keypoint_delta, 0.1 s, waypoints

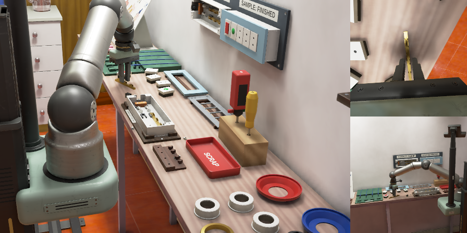R -181 592 1706, 0 100 0, -75 0 -66, 16. Base. Camera 619, 1 40 92, 100 -3 0

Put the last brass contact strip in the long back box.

R501513499500500502501500501 B500500500
